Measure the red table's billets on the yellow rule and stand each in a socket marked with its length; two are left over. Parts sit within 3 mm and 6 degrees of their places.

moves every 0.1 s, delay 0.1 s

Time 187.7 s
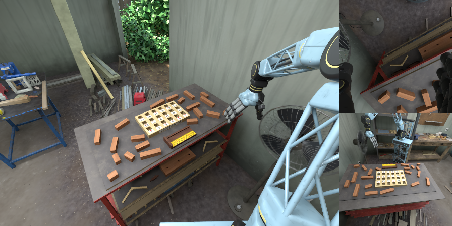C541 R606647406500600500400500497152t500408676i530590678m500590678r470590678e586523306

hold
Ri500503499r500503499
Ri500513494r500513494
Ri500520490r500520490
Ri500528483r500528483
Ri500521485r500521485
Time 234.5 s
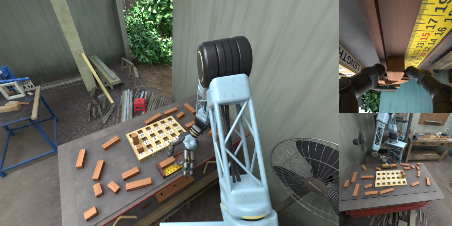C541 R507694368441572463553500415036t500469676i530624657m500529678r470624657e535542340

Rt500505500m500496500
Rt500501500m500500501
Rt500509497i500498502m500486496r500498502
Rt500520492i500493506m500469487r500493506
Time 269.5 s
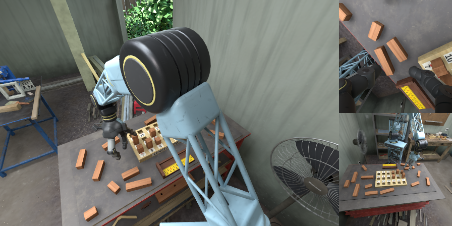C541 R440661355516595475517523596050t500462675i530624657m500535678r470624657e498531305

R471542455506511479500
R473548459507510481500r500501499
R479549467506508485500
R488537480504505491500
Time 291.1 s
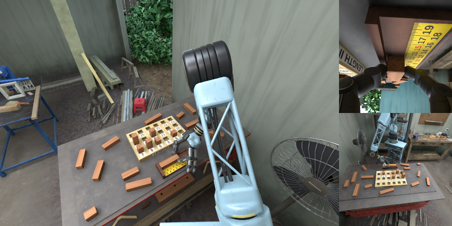C541 R513693372440571463553500415025t500475675i530619662m500523677r470618662e526546342

R494457507510489506500t500529487i500492506r500492505
R487441513517479511500i500492505m500456476r500492505
R478433518525469516500i500492505r500492505
R473432521530463519500i500493504m500456477r500492505
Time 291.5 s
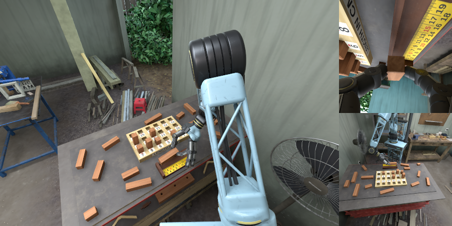C541 R510678375440571463564515425025t500475675i530609669m500523677r470608669e529537333

R472431522532461520500i500493504r500492504e510477470
R471436522533461521500r500491504e508483477
R470446523533461522500
R471463522532462521500i500497501r500496502
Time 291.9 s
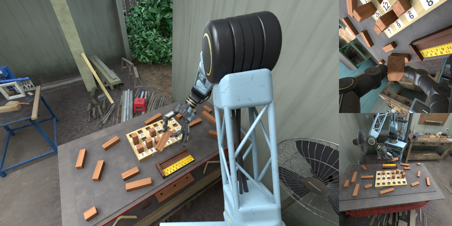C541 R499650384441572463580558484025t500475675i530601674m500523677r470598674e534527320

R473481522530463520500
R474494521530464520500i500497501
R474499521530464520500i500497501
R475501520530465520500
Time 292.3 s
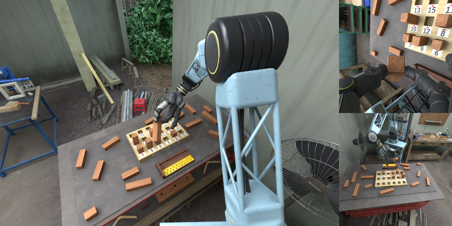C541 R487640393441571462551569551025t500475675i530597675m500523677r470595676e536527322

R474504520529466519500
R475509520529467518500
R476519519528468518500
R477530518527469517500e497523528
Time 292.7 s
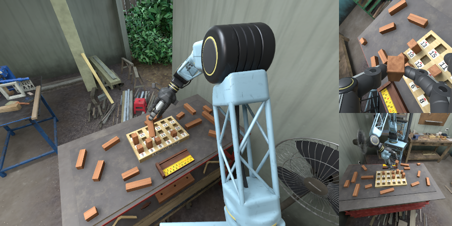C541 R476641401441571462497546589025t500475675i530595676m500523677r470595676e536532329

R479540517524471516500e496526530
R482546514520476513500e496527530
R488544510515483509500
R495532505508492505500
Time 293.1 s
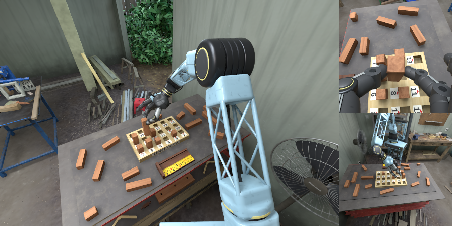C541 R467656408440570461453509588025t500475675i530595676m500523677r470595676e535543342

R499516501503498502500
R501505500
hold
hold
